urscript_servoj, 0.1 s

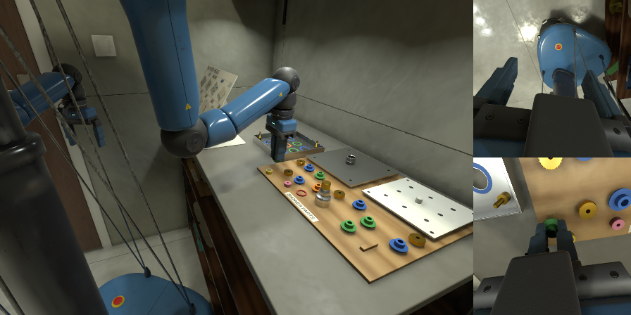R joints 32 -1 113 0 -112 16, 365 -396 54, 1 0 -100, -75 -66 0, 17. L joints 15 -30 135 0 -105 -1, 242 260 46, 0 0 -100, 25 -97 0, 94. Torso joints 743. Base. Camera -293 -485 377, 84 29 -46, 33 -94 1
servoj([0.5665, -0.0246, 1.9767, 0.0028, -1.9474, 0.2839]) # right
rq_move(210) # right
servoj([0.2652, -0.5183, 2.3488, -0.0024, -1.8331, -0.0162]) # left
rq_move(0) # left
set_torso([0.743])
set_base([0.000, 0.000, 0.0000])

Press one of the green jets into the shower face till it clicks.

servoj([0.5412, 0.0358, 1.9747, -0.0004, -1.9857, 0.3078]) # right
rq_move(255) # right
servoj([0.2632, -0.5164, 2.3475, -0.0026, -1.8342, -0.0143]) # left
set_base([0.000, 0.000, -0.0003])
